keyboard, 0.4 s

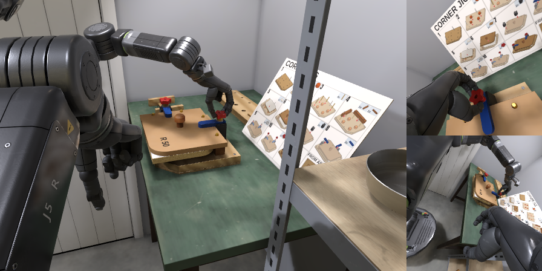R -143 268 347, 0 100 0, 3 0 100, 35, tips 15 12 124, 15 81 125, 6 43 75, -10 40 67, -21 39 59. L 51 368 850, 1 100 1, -88 1 -47, 24, tips 19 -29 124, 24 -71 125, 5 -66 125, -10 -43 56, -22 -41 51. Base. Camera 492, 0 47 88, 100 -1 0

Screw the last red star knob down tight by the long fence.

R> x1 L> r1 s1 x13 thumb 10 31 13 index 2 -16 5 middle 0 -17 7
